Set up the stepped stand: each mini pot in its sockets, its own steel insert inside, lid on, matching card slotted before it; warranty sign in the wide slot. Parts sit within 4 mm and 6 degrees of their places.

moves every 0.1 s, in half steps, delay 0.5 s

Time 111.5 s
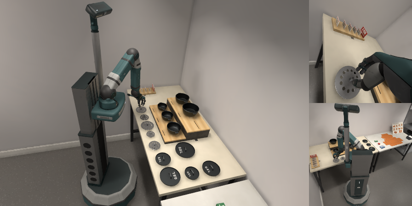C534 R486773631500600500556500583026t514527624i524567625m506567625e467632597

R500520500500500500500
R500510500
hold
hold
Rt501504500i500496500m500495500
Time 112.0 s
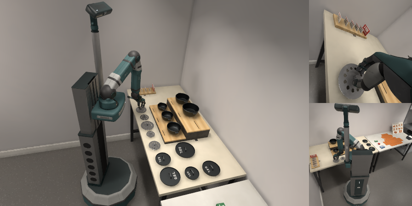C534 R485780631500600500556500583026t514527624i524567625m506567625e469638601

hold
Ri500496500m500495500
Rt500503500i500496500m500495500
Rt500503500i500496500m500495500
Ri500496500m500495500
Rt500503500i500496500m500495500
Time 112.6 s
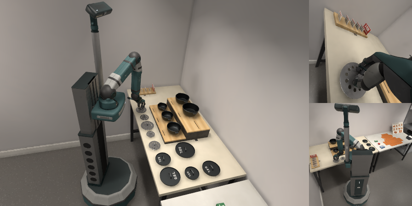C534 R485782631500600500556500583022t515528624i524565625m506565625e470641602

Rt500503500i500496500m500495500
Rt500503500i500496500m500500499
Rt500499500i500495500m500501499
Ri500495500
Rt500501500i500499500m500499500
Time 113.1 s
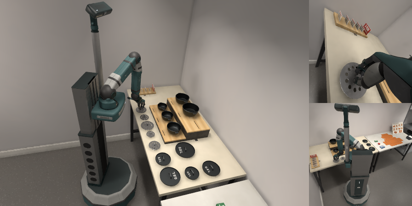C534 R485782631500600500556500583011t515533624i524559625m506558626e470641602

Rt500506499i499500499m500497499
Rt500509498i499499499m500496499
R504486500t500506498
R510462502500502500500t500506498i499497499
R528440503500506500500m500495498
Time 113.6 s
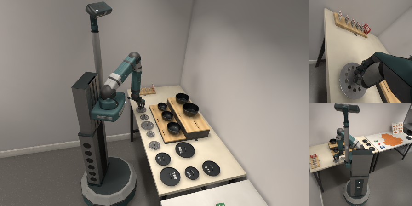C534 R485782631500600500556500583007t515533624i524553626m506557625e470641602

R554426505500510500500t500506498
R574422507500514500500t500507498i499497499
R586426508500516500500t500508497m499495497
R594434508500516500500t500509497i499496498m499494497
R598440508500514498500
